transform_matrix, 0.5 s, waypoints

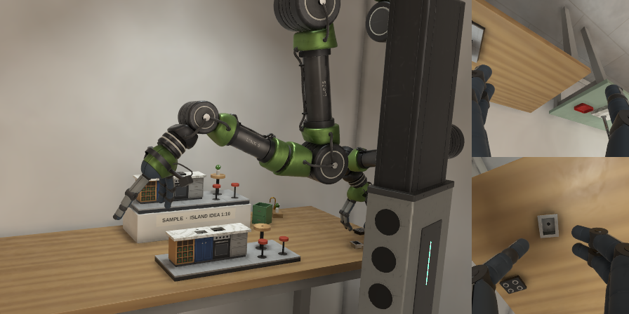R 184 -303 80, 1 0 -100, 53 85 0, 50, tips 0 -34 146, 12 33 146, -12 33 147. L 262 541 273, 40 7 -91, -17 98 0, 126, tips 0 75 145, 12 -74 147, -12 -74 147. Base. Camera -629 1223 580, 66 -73 -17, -73 -68 4
right matrix: -0.849 0.528 0.005 0.184 0.528 0.849 0.001 -0.303 -0.004 0.003 -1.000 0.080; gripper: 0.050; thumb: 0.000 -0.034 0.146; index: 0.012 0.033 0.146; middle: -0.012 0.033 0.147
left matrix: -0.898 -0.174 0.404 0.262 -0.158 0.985 0.072 0.541 -0.410 0.001 -0.912 0.273; gripper: 0.126; thumb: 0.000 0.075 0.145; index: 0.012 -0.074 0.147; middle: -0.012 -0.074 0.147
base: 0.000 0.000 0.000

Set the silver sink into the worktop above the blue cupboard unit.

right matrix: -0.845 0.534 -0.001 0.183 0.534 0.845 -0.007 -0.306 -0.003 -0.006 -1.000 0.025; middle: -0.012 0.033 0.146
left matrix: -0.899 -0.174 0.402 0.262 -0.159 0.985 0.071 0.541 -0.409 0.000 -0.913 0.273
